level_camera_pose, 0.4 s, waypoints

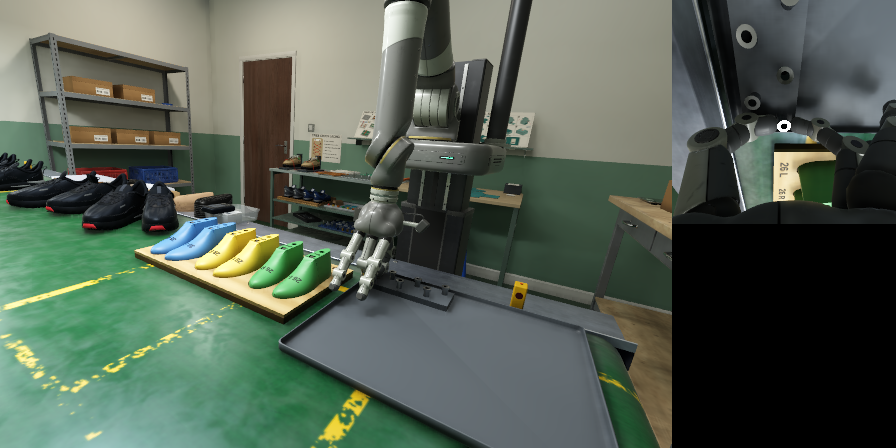R 106 293 658, -3 100 -4, -52 -5 -85, 14, tips 0 -20 159, 30 124 157, 0 17 160, -30 124 157. Base. Camera 317, 2 26 97, 100 -7 0
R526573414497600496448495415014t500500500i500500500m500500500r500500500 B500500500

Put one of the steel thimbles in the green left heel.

R526572414497600496448495415000t500512492i500488509m500480488r500488509
